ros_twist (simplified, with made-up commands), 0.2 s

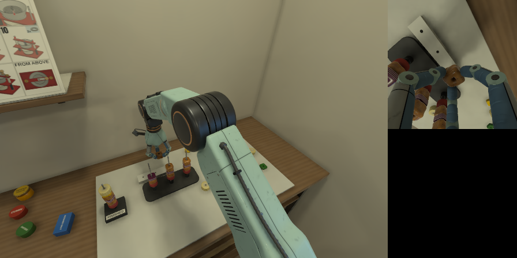R 608 84 126, 1 0 -100, 44 -90 0, 29, tips 0 -20 146, 20 12 146, -22 12 146. Base. Camera 47 172 695, 71 -35 -61, -44 -90 0

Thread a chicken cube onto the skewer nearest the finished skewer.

twist: {linear: {x: -0.123, y: 0.080, z: 0.181}, angular: {x: 0.01, y: 0.02, z: 0.09}}
gripper: {position: 0.015}
thumb: {thumb_x: 0.000, thumb_y: 0.000, thumb_z: 0.000}
index: {index_x: 0.000, index_y: 0.000, index_z: 0.000}
middle: {middle_x: 0.000, middle_y: 0.000, middle_z: 0.000}
cmd_vel: {linear: {x: 0.000, y: 0.000}, angular: {z: 0.00}}
